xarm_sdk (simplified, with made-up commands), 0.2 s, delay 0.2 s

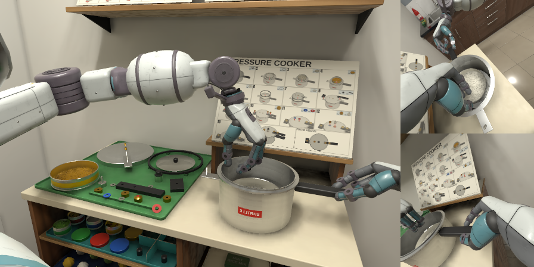R 827 -321 107, -21 79 -57, 97 25 -1, 11, tips 25 37 153, 28 81 155, 9 55 78. L 762 -56 135, -8 28 -96, -24 93 29, 16, tips 20 -39 153, 30 -76 155, 6 -76 155. Base. Camera 137 -352 455, 79 52 -32, 56 -83 1
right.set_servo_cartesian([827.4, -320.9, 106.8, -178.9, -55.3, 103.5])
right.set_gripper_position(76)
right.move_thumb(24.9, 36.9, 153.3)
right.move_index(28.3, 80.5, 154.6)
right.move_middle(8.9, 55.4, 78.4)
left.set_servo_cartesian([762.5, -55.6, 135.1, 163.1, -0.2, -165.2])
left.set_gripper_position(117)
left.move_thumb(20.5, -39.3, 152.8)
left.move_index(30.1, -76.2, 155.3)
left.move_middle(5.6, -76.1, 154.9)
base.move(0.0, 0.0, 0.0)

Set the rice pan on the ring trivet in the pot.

right.set_servo_cartesian([826.9, -320.4, 108.0, -179.5, -55.4, 104.3])
right.set_gripper_position(0)
right.move_thumb(25.7, 65.3, 143.8)
right.move_index(29.1, 49.8, 142.2)
right.move_middle(8.9, 55.5, 78.3)
left.set_servo_cartesian([760.7, -50.7, 96.0, 157.0, 0.2, -165.2])
left.set_gripper_position(105)
left.move_thumb(21.4, -40.2, 152.8)
left.move_index(30.0, -75.0, 154.3)
left.move_middle(5.6, -75.1, 153.9)
base.move(0.1, -0.1, 0.0)
